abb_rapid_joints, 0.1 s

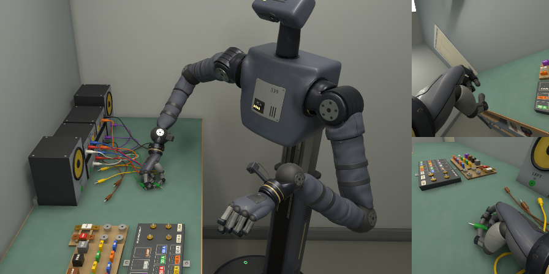R joints -30 65 -15 103 112 -15 -23, 350 -319 -4, -2 56 -83, 100 4 0, 1, tips 18 35 105, 19 57 107, 6 45 63, -10 42 56, -22 42 51. L joints 2 27 -2 134 8 -62 23, 528 260 264, 58 0 -82, -82 0 -58, 9, tips 18 -30 106, 18 -65 108, 7 -43 74, -10 -40 66, -21 -39 59. Torso joints 832. Base. Camera 1036 760 929, -57 -66 -48, -76 64 2
T_ROB_R: MoveAbsJ [-29.6,65.2,-14.6,102.9,112.0,-14.6,-23.0], vmax, fine, tool0;
T_ROB_R: g_MoveTo 0.7;
T_ROB_R: Set_thumb [17.8,35.4,105.4];
T_ROB_R: Set_index [19.3,56.8,107.4];
T_ROB_R: Set_middle [6.2,45.3,62.6];
T_ROB_R: Set_ring [-9.7,41.9,56.3];
T_ROB_R: Set_little [-21.8,41.7,50.7];
T_ROB_L: MoveAbsJ [2.1,27.3,-2.4,134.2,7.6,-62.2,23.2], vmax, fine, tool0;
T_ROB_L: g_MoveTo 9.4;
T_ROB_L: Set_thumb [17.6,-29.7,106.2];
T_ROB_L: Set_index [17.5,-64.7,107.6];
T_ROB_L: Set_middle [6.5,-43.5,74.1];
T_ROB_L: Set_ring [-9.7,-40.1,66.1];
T_ROB_L: Set_little [-21.0,-38.6,59.2];
Set_torso [832.2];
Set_base [0.0,0.0,0.0];

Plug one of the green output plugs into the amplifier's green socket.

T_ROB_R: MoveAbsJ [-26.8,68.2,-20.3,102.6,122.7,-11.4,-31.6], vmax, fine, tool0;
T_ROB_R: g_MoveTo 0.5;
T_ROB_R: Set_thumb [19.0,50.3,97.1];
T_ROB_R: Set_index [21.6,41.3,97.6];
T_ROB_R: Set_middle [6.2,45.4,62.6];
T_ROB_R: Set_ring [-10.7,42.7,55.5];
T_ROB_R: Set_little [-21.5,41.7,50.6];
T_ROB_L: MoveAbsJ [2.1,27.3,-2.5,134.2,7.5,-62.3,23.2], vmax, fine, tool0;
T_ROB_L: Set_index [17.3,-64.4,107.5];
T_ROB_L: Set_middle [6.5,-43.6,74.3];
T_ROB_L: Set_ring [-9.7,-40.2,65.5];
T_ROB_L: Set_little [-21.2,-38.8,58.8];
